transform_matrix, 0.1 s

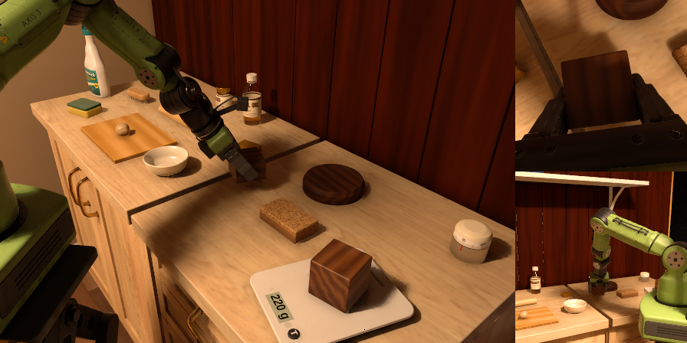R 429 -336 922, 25 -53 -81, -91 -43 0, 74. Camera -426 -474 1408, 86 11 -50, 12 -99 0
matrix: 0.347 -0.905 0.245 0.429 -0.736 -0.425 -0.527 -0.336 0.582 0.003 -0.813 0.922; gripper: 0.074

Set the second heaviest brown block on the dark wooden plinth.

matrix: 0.346 -0.906 0.245 0.429 -0.735 -0.424 -0.529 -0.336 0.583 0.003 -0.812 0.932; gripper: 0.064
